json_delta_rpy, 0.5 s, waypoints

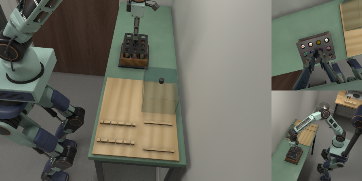R 484 287 144, 0 0 -100, -1 -100 0, 16. Camera 482 -634 779, 2 65 -76, 100 5 7

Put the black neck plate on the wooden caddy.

{"arm": {"position": {"x": -0.4, "y": 0.1, "z": -21.0}, "rotation": {"roll": 0.0, "pitch": -0.1, "yaw": 0.1}, "grip": 0.00}}
